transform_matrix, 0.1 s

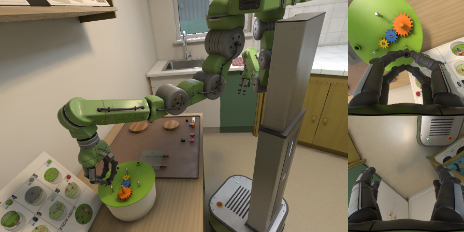R 251 -384 86, 0 0 -100, 0 100 0, 126, tips 18 -74 147, 18 74 147, -18 74 147, -18 -74 147. L 198 749 179, 0 0 -100, -22 98 0, 9, tips 18 14 146, 18 -12 146, -18 -6 146, -18 5 146. Base. Camera -328 855 647, 66 -57 -49, -70 -71 -12
right matrix: -1.000 0.000 -0.001 0.251 0.000 1.000 -0.001 -0.384 0.001 -0.001 -1.000 0.086; gripper: 0.126; thumb: 0.018 -0.074 0.147; index: 0.018 0.074 0.147; middle: -0.018 0.074 0.147; ring: -0.018 -0.074 0.147
left matrix: -0.976 -0.220 -0.002 0.198 -0.220 0.976 0.001 0.749 0.002 0.002 -1.000 0.179; gripper: 0.009; thumb: 0.018 0.014 0.146; index: 0.018 -0.012 0.146; middle: -0.018 -0.006 0.146; ring: -0.018 0.005 0.146
base: 0.000 0.000 0.000

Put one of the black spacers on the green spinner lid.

right matrix: -1.000 0.000 -0.001 0.251 0.000 1.000 0.000 -0.384 0.001 0.000 -1.000 0.086
left matrix: -0.975 -0.220 -0.002 0.195 -0.220 0.975 0.002 0.748 0.002 0.002 -1.000 0.178; gripper: 0.000; thumb: 0.018 0.007 0.144; index: 0.018 -0.002 0.142; middle: -0.018 0.004 0.142; ring: -0.018 -0.005 0.142
